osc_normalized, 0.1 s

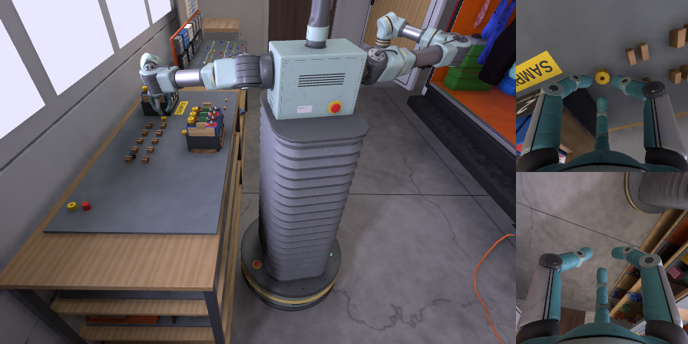R 328 -421 232, 0 0 -100, 33 94 0, 34, tips 0 -25 146, 22 12 147, -22 12 147. L 475 604 67, 0 0 -100, -100 4 0, 36, tips 0 26 146, 22 -13 146, -23 -13 147. Base. Camera -864 331 729, 76 -13 -64, -16 -99 1

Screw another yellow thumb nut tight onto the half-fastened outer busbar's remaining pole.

[0.000, 0.000, 0.000, 0.000, 0.000, 0.000, 0.51, 0.000, 0.000, 0.000, 0.000, 0.000, 0.000, 0.000, 0.000, 0.000, 0.000, 0.000, 0.000, 0.000, 0.000, 0.000, 0.49, 0.000, 0.000, 0.000, 0.000, 0.000, 0.000, 0.000, 0.000, 0.000, 0.000, 0.000, 0.000]
